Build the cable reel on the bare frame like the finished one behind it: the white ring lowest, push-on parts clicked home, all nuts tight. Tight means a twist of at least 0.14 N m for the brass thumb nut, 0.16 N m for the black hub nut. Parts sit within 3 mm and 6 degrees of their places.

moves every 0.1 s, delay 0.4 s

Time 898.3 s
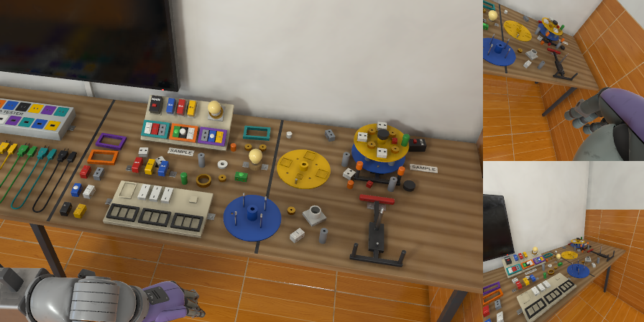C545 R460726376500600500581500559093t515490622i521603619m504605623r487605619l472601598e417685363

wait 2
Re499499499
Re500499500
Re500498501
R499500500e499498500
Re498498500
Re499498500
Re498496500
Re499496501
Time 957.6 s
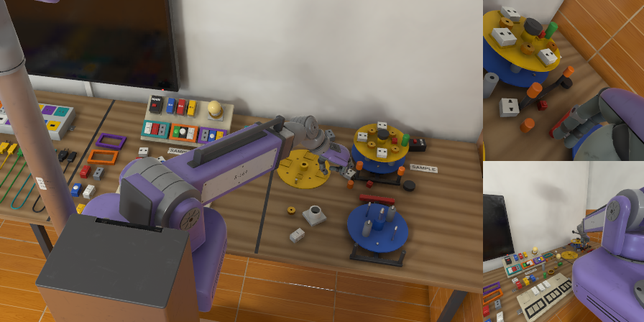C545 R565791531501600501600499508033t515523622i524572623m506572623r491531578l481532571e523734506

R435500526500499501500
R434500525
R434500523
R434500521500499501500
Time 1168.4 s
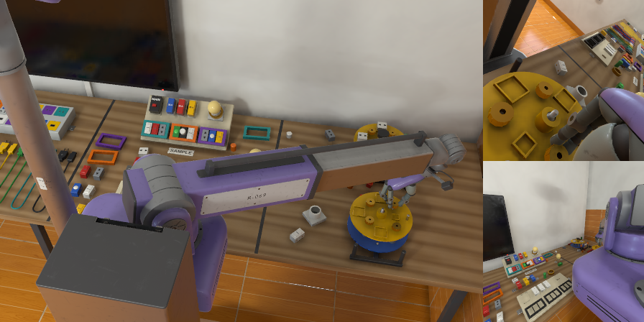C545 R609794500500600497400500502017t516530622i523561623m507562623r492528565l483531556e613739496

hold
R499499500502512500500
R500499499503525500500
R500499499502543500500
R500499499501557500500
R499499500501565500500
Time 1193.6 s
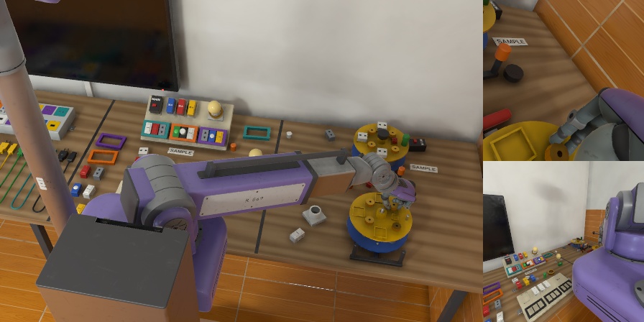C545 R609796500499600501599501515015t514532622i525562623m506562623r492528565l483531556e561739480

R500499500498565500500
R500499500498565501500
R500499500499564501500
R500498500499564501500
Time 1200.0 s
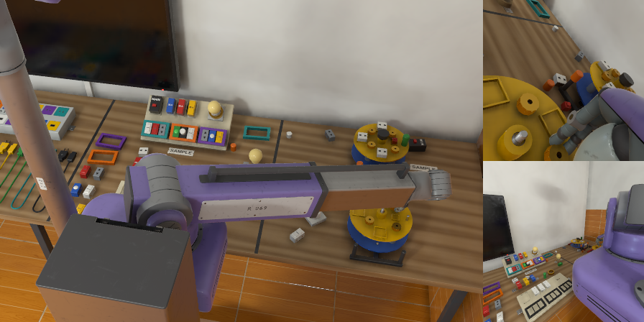C545 R609796500500600500473500596015t514531622i525561622m507562622r492530573l483532564e596740469

R499499500500557499500t506530486r500499496l500501498
R499499501500553498500
R499499501499550499500
R499499501499551499500i497482494r500501498
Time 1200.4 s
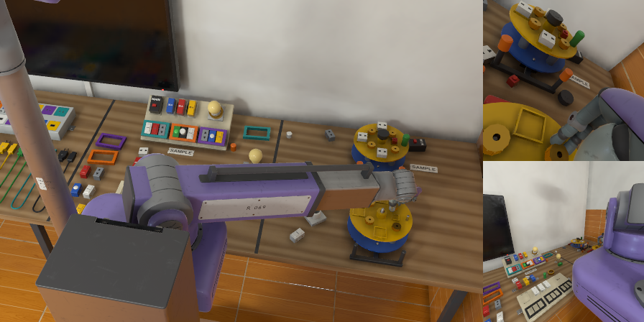C545 R609796500498600500562501579015t514532621i524562623m506562623r492529568l483530559e574739468

R499499501499554499500
R500499500499557499500
R500499500499561500500r499501498
R500499500499563500500
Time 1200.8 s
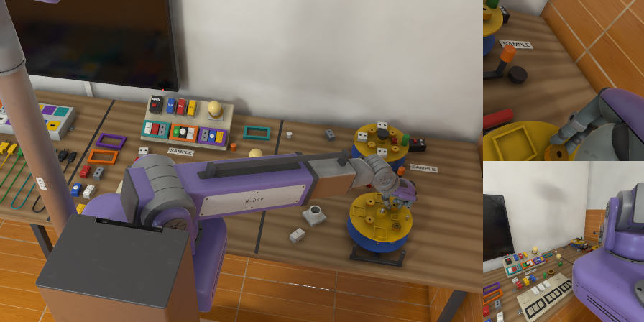C545 R609796500499600501596501529015t515532621i524562623m506562623r492528566l483531557e561739479

R500499500498564500500
R500499500498565500500
R500499500499565501500
R500499500499566501500
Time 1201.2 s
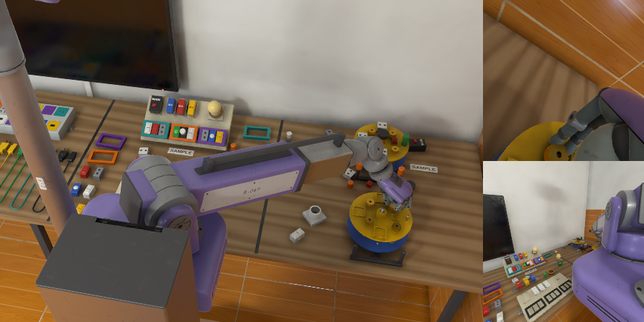C545 R609796500499600502590501457015t515532621i524562623m506562622r492529565l483531557e561739496

R500499500499565501500
R500499500499565501500
R499499500500564501500t509530485
R499499500500548502500
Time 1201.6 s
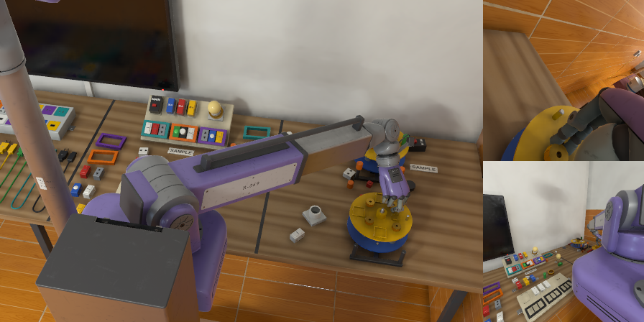C545 R609796500501600501528501404015t515532622i524561623m506562622r492529564l483531556e576740512

R499498500500525501500t514530486m498482492
hold
Rt516530486m499483492
Rt516530485i496482494m501489494
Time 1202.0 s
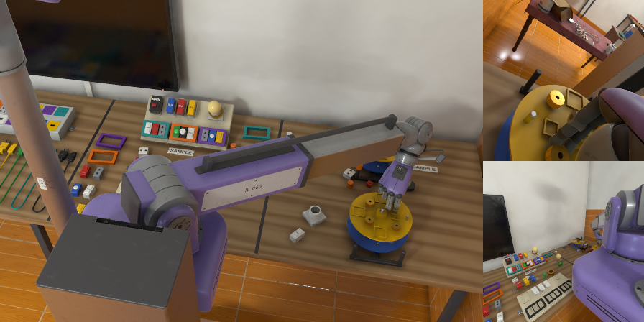C545 R609796500501600500439501421014t509533621i524561622m507562623r492529564l483531556e598740513

hold
Rt514527487i496482494m500490495
Rt506513496i499491498m500495498r500500499
Rt499500500i501499500m500499500r500500501l499500500
R501497498t500499500i501500500m499500500r499500500l499500500
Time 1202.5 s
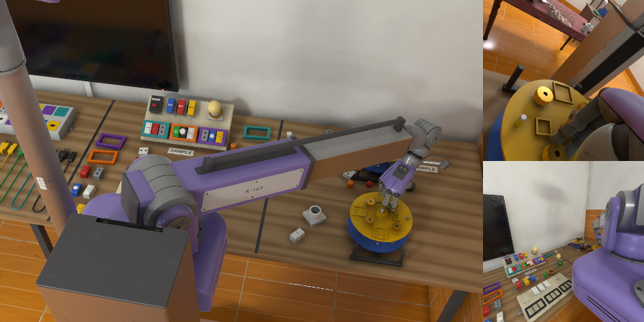C545 R608796500500600500429500429012t510533621i524562623m506558622r492529564l483531556e603741511

Ri499501500m500501500r500500499l501500500
R501498499t501500500i499501500r500500499l501500500
Rt501499499i499502499m500501499
Rt502494499i500506499m500506499r500500502l500500502
R500499499t505492500i500509499m501510500r500499505l500500504
Rt505494501i500507499m501510500r500501509l500500507
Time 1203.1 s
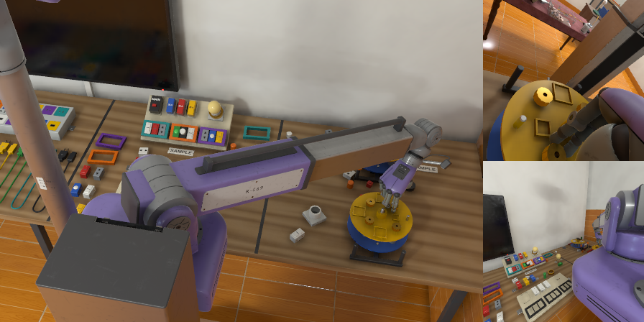C545 R609796500500600500429500429016t509531621i525563623m505560623r491529565l482531556e604740511

Rt503498501i500502500m501505501l500501510
Rt502501501i499498501m500500501r499502507l500501507
Rr500501503
R499499499500494500500r500501503l500501502
R500500499500486500500r500501502l500501502
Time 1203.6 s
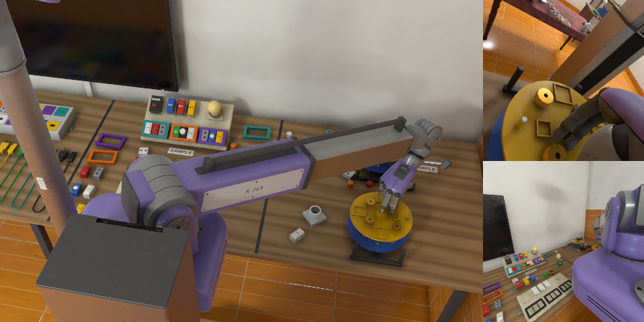C545 R609796500500600500429500430030t512525621i524571622m506568622r492528568l482531559e604740511

R499500500500473500500l500500504
R499500500500461500500l500500503
R499499500500452500500
R499499500500449500500
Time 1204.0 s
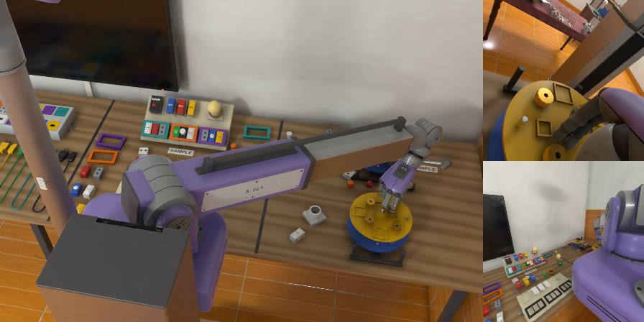C545 R609796500500600500430500428030t515525622i523570623m506570623r492530576l482532567e603740511

R499499500500461500500
R499499500500479499500
hold
hold
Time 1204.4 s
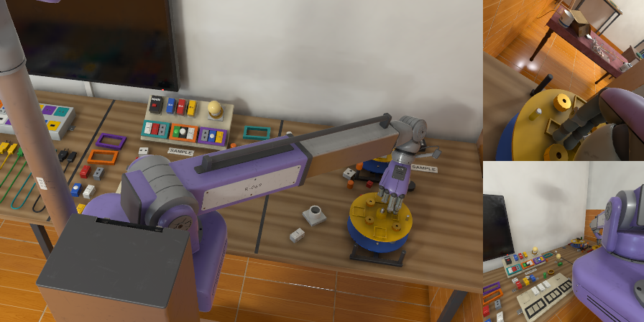C545 R609796500500600500469500405030t515525622i523570623m506570623r491531578l482532570e593740515

hold
R499499499
hold
R499499498
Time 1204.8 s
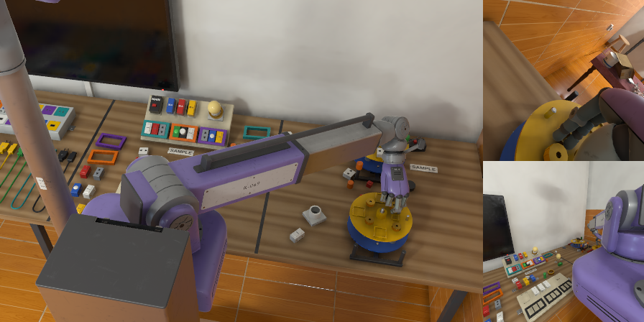C545 R609796500500600500504500400030t515525622i523570623m506570623r491531578l482532570e583740515

hold
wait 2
Rt500503500i500495500m500497500
Rt500506500i500492500m500494500
Ri500492499
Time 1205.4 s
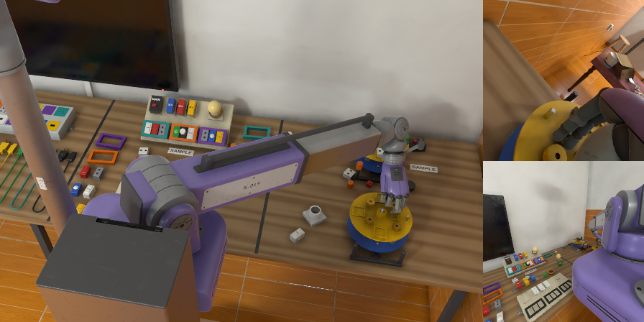C545 R609796499500600500504500400030t515525622i523570623m506570623r491531578l482532570e583740514

Rt500505500i500493499m500494500
Rt500500499i500498500m500494500
Ri500501500m500494499
Rt501512496i499496499m500495497r500500499
Rt503526491i498489497m500490495r500499496l501499497
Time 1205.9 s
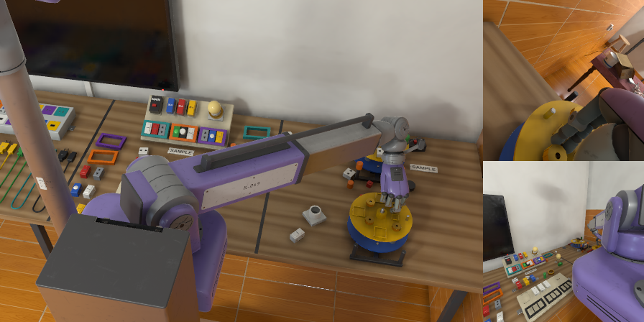C545 R609796500500600500504500400021t515528622i523563623m506565623r491531578l482532570e583740514

Rt503526491l501499496
Rt503528489i498488497m499487494r500499496l502499496
Ri498487496r500499496l502500496
Rr500499496l501500496
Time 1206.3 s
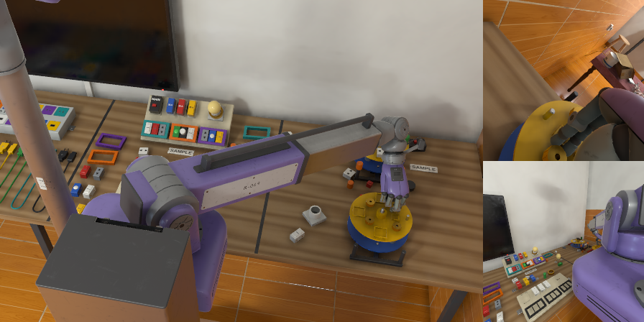C545 R609796499500600500504500400018t515529622i523562623m506561623r491531578l482532570e583740514

R499499499500501500500r500499496l501499496
R499499499500502500500r500499496l500499496
R499499499500504500500t502527488r500499496l500500496
R499500500500506500500
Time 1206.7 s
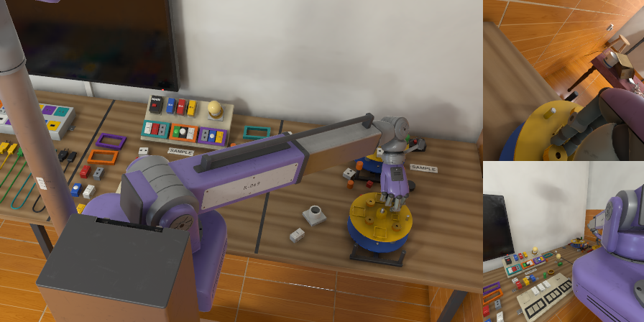C545 R609796500500600500504500400016t516531622i523561623m506562623r492530574l483531565e583740514

R499500500500509500500r500499496l500500498
R499499499500513500500t503529487i498485496m500485493r500500496l500500498
R499499499500517500500t504532484i497483495m500483492r500500496
R500499499500519500500t506536482i497481494m499482491
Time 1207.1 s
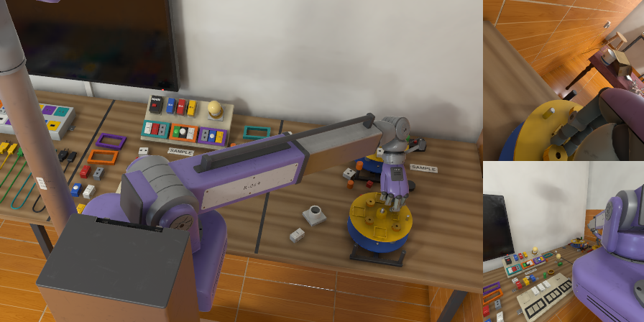C545 R609796500500600500500500400016t515531622i523561623m506561623r492529569l483531559e584740514

R500499500500520501500t507536481i497483494r500500497
R499499500500521501500t507529487i497488496m498486493
R499499499500521500500t509526489i497490497m500487494
R499500499500520500500t511529487i496488496m501486493
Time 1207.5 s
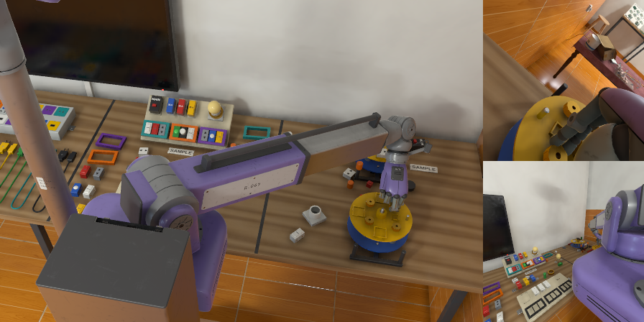C545 R609796500500600500485500401015t513531622i524560622m507561623r492528566l483531557e588740515

R499500500500518500500t514532484i496486495m500483492
R499500500500516500500t515536481i496484494m500481490
R499499500500514500500t516536481
R499499500500513500500t517536481m499480490
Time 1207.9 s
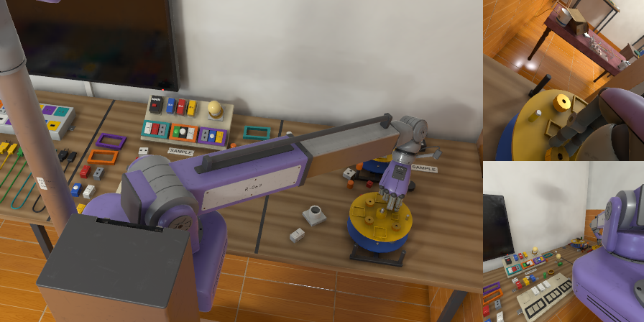C545 R609796499500600500456500410013t508532621i524559622m505561623r492528564l483531556e595740514

R500499499500511500500i496481493
R500499499501507500500
Rt517536480
hold
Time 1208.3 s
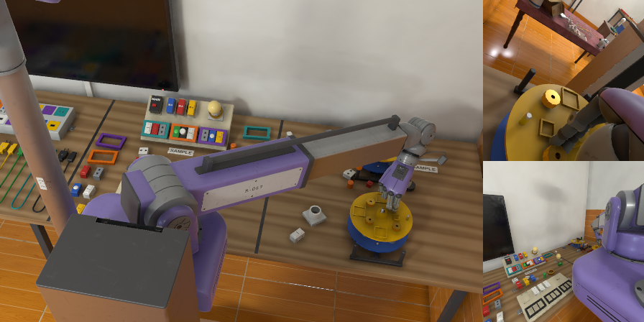C545 R609796500500600499439500420014t510532621i524560622m510561622r492528564l483531556e600741513

hold
Rt513526489i499487496m499488494
R500498499t503506498i500497499m500497499r500500499
Rt500499500i500501500m500501500r499500500
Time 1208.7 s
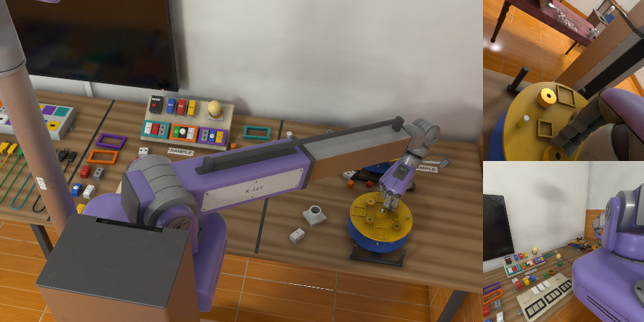C545 R609796500500600500433500425013t509532621i522560622m506560622r492528564l483531556e602740511

Rr499500500
R500498500t501500500i499501500m500501500r500500499
Rt501500500r500500499
Rt501497500i499504500m500503500
Rt504493500i500509500m500508500r500500503l500499504
Rt506494500i501509500r500502506l500500509
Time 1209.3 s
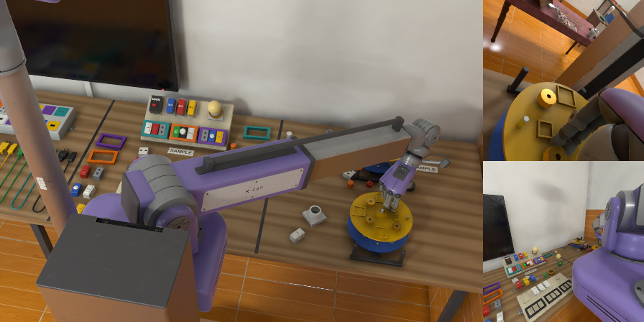C545 R609796499500600500433500426018t507529621i522562623m506562623r492528565l483531556e603740511

Rt505497500i502505500r500502508l500500507
Rt503501500i502500500m500501500r500501505l500502509
Rm500501500r499501503
R499498499t501501500r499501503l500501505
R499492499500498500500r500501503
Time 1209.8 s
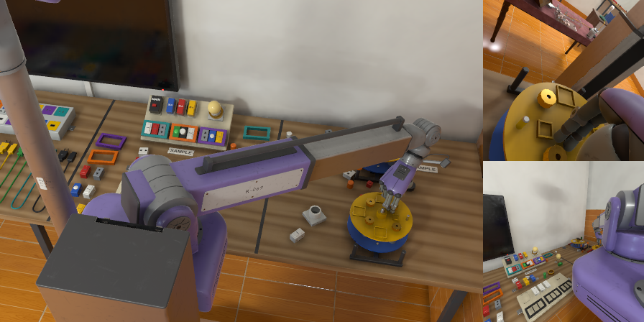C545 R609795500500600500433500426031t511524622i522570623m506569623r492528568l483530560e603740511

R499484500500496500500r500501503l500501502
R499479500500495500500l500501502
R499480500500495500500l500501502
R499486500
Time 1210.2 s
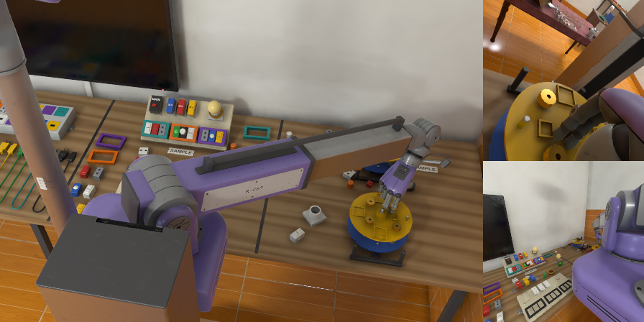C545 R609795500500600500433500426030t514525622i524570623m506570623r491531575l482531567e603740511

hold
hold
hold
hold
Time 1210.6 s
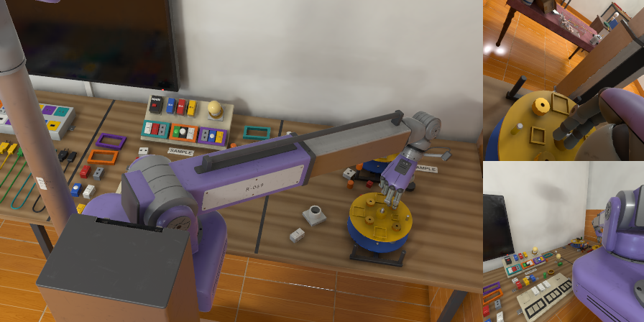C545 R609790499500600500437500423031t514525622i524570623m506570623r491532578l482532570e601734512

hold
Rt501499501i500501501m500499500
Rt500492502i498510501m499492497
Rt500480502i496522499m499480488
Rt500471500i495528496m500472475
Rt500473498i494523495m501476470
Ri495513496m501488482
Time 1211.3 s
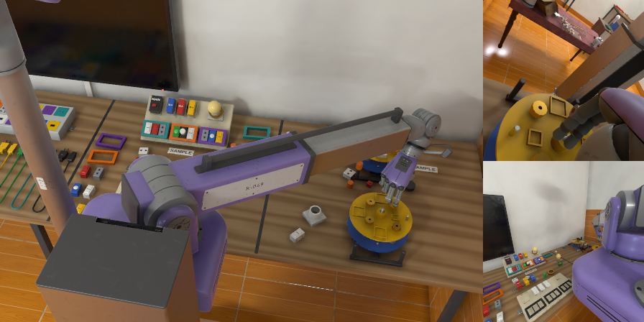C545 R609787500500600500438500421031t515524622i524571623m506570623r491532578l482532570e601733512

Rt500493499m501494491
Rm500498494
hold
R499499503500491500500t500505500i500497501
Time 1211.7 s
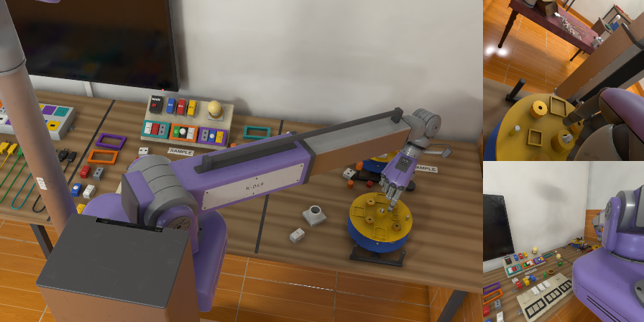C545 R609788500500600500438500421054t515501624i520595621m505546605r491532578l482532570e601733512

R498499509500477500500t500508500i500494502
R496499516500464500500t500510500i500491503
R495499518500459499500t500511500i499492502
R494499519500457499500t500511500i499491502
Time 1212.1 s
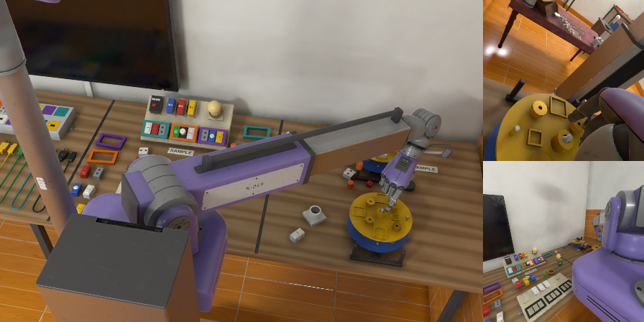C545 R609788500500600500438500421065t515490622i515603618m506537588r491532578l482532570e601733512

R495499518500457499500t500511500i500491502
R495499518500457500500t500509500i500490502
R495499518500456500500t500507500i500490501
R495499519500456499500t500505500i500489501
